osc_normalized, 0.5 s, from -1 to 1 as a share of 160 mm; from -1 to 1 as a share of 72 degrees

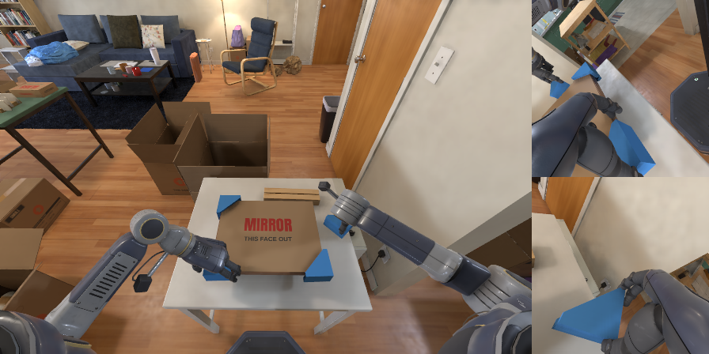R 459 -283 119, 0 0 -100, 54 -84 0, 63, tips 15 8 124, 24 95 125, 6 76 124, -10 43 56, -22 42 51. L 307 137 121, 3 -2 -100, 18 98 -2, 92, tips 15 7 125, 23 -100 126, 7 -101 125, -10 -40 66, -21 -39 59. Base. Head 0 46. Camera 113 -1 707, 70 0 -72, 0 -100 0

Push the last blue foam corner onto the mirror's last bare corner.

[0.171, 0.080, 0.343, 0.001, 0.000, 0.308, 0.03, 0.006, 0.040, -0.011, 0.001, -0.025, -0.005, 0.000, -0.014, -0.006, 0.000, 0.000, 0.000, 0.000, 0.000, 0.000, 0.063, 0.273, 0.349, 0.007, 0.006, 0.001, -0.91, 0.000, 0.000, 0.000, 0.000, 0.000, 0.000, 0.000, 0.000, 0.000, 0.000, 0.000, 0.000, 0.000, 0.000, 0.000, 0.000, 0.000, 0.000, 0.000, 0.000]
